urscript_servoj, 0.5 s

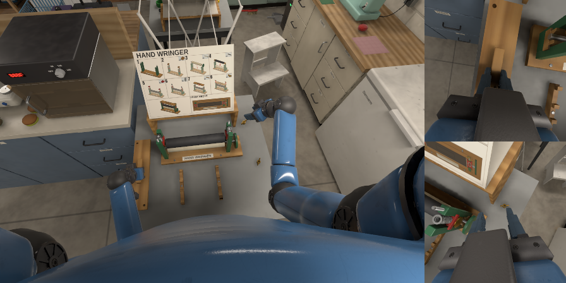R joints 14 12 93 25 -78 -54, 611 -254 205, 51 29 -81, 61 -78 11, 49. L joints 18 -13 99 10 -57 -22, 442 299 67, 49 0 -87, -1 -100 -1, 22. Torso joints 823. Base. Head -7 62. Camera 95 -7 930, 47 -6 -88, -12 -99 0
servoj([0.2453, 0.2105, 1.6194, 0.4308, -1.3619, -0.9357]) # right
rq_move(123) # right
servoj([0.3164, -0.2346, 1.7223, 0.1774, -1.0017, -0.3850]) # left
rq_move(197) # left
set_torso([0.823])
set_base([0.000, 0.000, 0.0000])
set_head([-0.1201, 1.0771])

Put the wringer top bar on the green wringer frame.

servoj([0.2460, 0.2096, 1.6204, 0.4313, -1.3620, -0.9362]) # right
servoj([0.2933, -0.1316, 2.0239, 0.1837, -1.4703, -0.4518]) # left
rq_move(224) # left
set_base([0.000, 0.000, -0.0001])
